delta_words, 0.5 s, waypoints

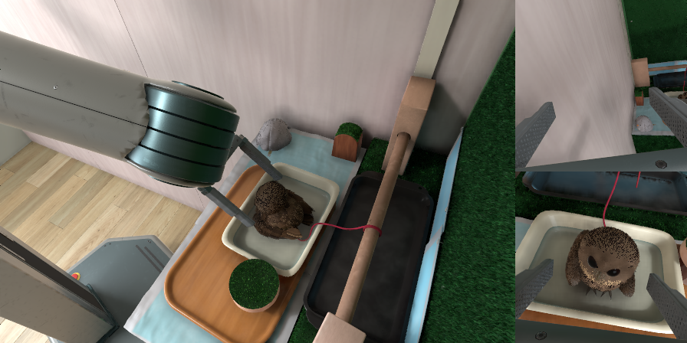R -52 593 418, 66 66 -36, -47 0 -88, 128. L -439 69 868, 94 32 -14, -19 13 -97, 128. Camera 1528, -8 77 64, 99 11 0

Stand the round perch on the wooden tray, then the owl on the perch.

R right 34 down 34 near 19 tipaway 0 L near 1
